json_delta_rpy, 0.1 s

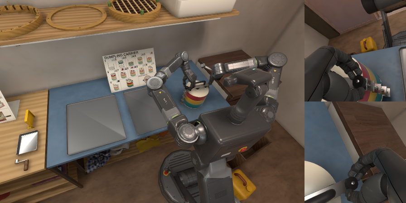R 435 -210 195, 0 0 -100, 66 -75 0, 21, tips 14 28 124, 24 63 126, 6 64 125, -10 43 55, -22 42 51. L 433 -12 195, 0 0 -100, 86 51 0, 21, tips 14 -28 124, 24 -64 125, 6 -63 125, -10 -43 56, -22 -42 51. Base. Camera -223 500 985, 58 -22 -78, -30 -95 5

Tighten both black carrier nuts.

{"right": {"position": {"x": -0.1, "y": 0.1, "z": 2.2}, "rotation": {"roll": 0.0, "pitch": 0.0, "yaw": 5.9}, "grip": 0.25, "thumb": {"thumb_x": -0.2, "thumb_y": -2.2, "thumb_z": -0.6}, "index": {"index_x": 0.3, "index_y": 2.0, "index_z": -0.7}, "middle": {"middle_x": 0.0, "middle_y": 1.9, "middle_z": -0.5}}, "left": {"position": {"x": -0.1, "y": 0.5, "z": 2.6}, "rotation": {"roll": 0.1, "pitch": 0.0, "yaw": 5.8}, "grip": 0.25, "thumb": {"thumb_x": -0.3, "thumb_y": 2.0, "thumb_z": 0.4}, "index": {"index_x": 0.1, "index_y": -1.7, "index_z": 0.3}}}
